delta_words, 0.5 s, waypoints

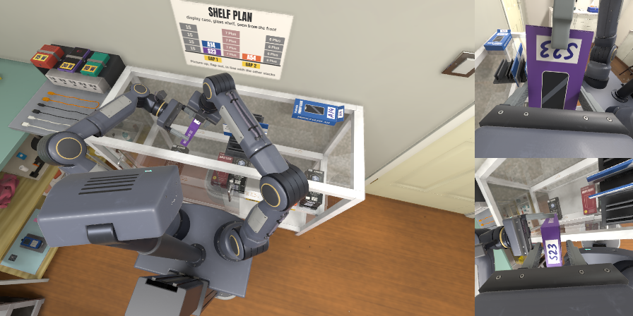R -143 651 477, -41 90 18, 82 44 -35, 49. L -183 726 495, 83 43 -35, -39 1 -92, 91. Base. Camera 1949, -1 90 45, 100 1 0

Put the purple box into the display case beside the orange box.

R down 1 close 25 L right 0 close 8 B500500500
